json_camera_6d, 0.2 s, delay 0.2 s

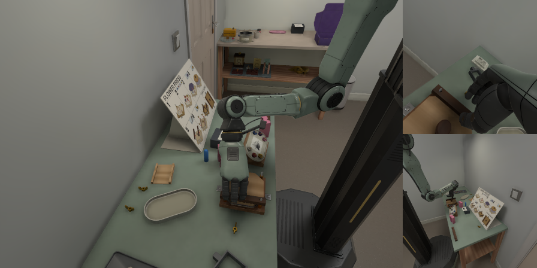R 119 177 711, 9 79 61, -9 61 -79, 31, tips 19 31 149, 27 81 150, 5 82 150, -17 82 146. Base. Camera 677, -4 -78 -62
{"arm": {"position": [0.119, 0.177, 0.711], "rotation": [0.992, -0.015, -0.123, -0.088, 0.613, -0.786], "gripper": 0.031, "thumb": [0.019, 0.031, 0.149], "index": [0.027, 0.081, 0.150], "middle": [0.005, 0.082, 0.150], "ring": [-0.017, 0.082, 0.146]}, "base": [0.000, 0.000, 0.000]}

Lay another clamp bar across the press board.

{"arm": {"position": [0.123, 0.096, 0.752], "rotation": [0.963, 0.088, -0.256, -0.256, 0.600, -0.758], "gripper": 0.031, "thumb": [0.019, 0.031, 0.148], "index": [0.027, 0.081, 0.150], "middle": [0.005, 0.081, 0.150], "ring": [-0.017, 0.082, 0.146]}, "base": [0.000, 0.000, 0.000]}
